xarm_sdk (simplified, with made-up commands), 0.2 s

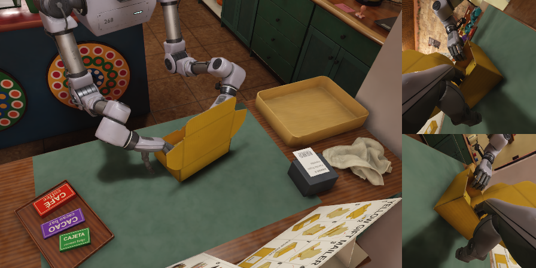R 525 -149 44, 49 9 -86, 14 97 18, 71, tips 15 5 124, 25 93 125, 5 88 125, -14 84 122, -35 80 111. L 518 120 46, 44 -13 -89, -9 98 -19, 58, tips 15 -8 125, 24 -86 125, 5 -77 124, -14 -79 121, -36 -86 110. Base. Camera 1093 -499 888, -51 47 -72, 63 77 5
right.set_servo_cartesian([525.3, -149.0, 43.6, 168.2, 27.9, 166.2])
right.set_gripper_position(628)
right.move_thumb(14.9, 4.9, 124.4)
right.move_index(24.7, 93.2, 125.5)
right.move_middle(5.0, 88.5, 125.3)
right.move_ring(-14.1, 83.9, 121.7)
right.move_little(-35.0, 80.4, 111.2)
left.set_servo_cartesian([517.9, 120.0, 46.3, -167.9, 24.5, -169.7])
left.set_gripper_position(517)
left.move_thumb(14.8, -8.1, 124.9)
left.move_index(24.0, -85.9, 125.3)
left.move_middle(5.0, -77.1, 124.4)
left.move_ring(-13.6, -78.6, 120.6)
left.move_little(-36.2, -85.8, 109.6)
base.move(0.0, 0.0, 0.0)

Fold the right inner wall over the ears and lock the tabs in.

right.set_servo_cartesian([525.9, -144.0, 46.5, 168.0, 27.7, 165.0])
right.set_gripper_position(625)
right.move_thumb(15.0, 5.5, 124.4)
right.move_index(24.7, 90.2, 125.5)
right.move_middle(5.0, 89.9, 125.3)
right.move_ring(-11.9, 61.9, 116.4)
right.move_little(-34.0, 77.4, 111.2)
left.set_servo_cartesian([517.3, 114.0, 49.3, -167.7, 24.4, -168.8])
left.move_thumb(14.9, -8.0, 124.9)
left.move_index(24.1, -85.5, 125.3)
left.move_middle(5.0, -77.1, 125.4)
left.move_ring(-12.5, -61.9, 116.6)
left.move_little(-35.9, -85.9, 109.5)
base.move(-0.1, 0.0, 0.0)
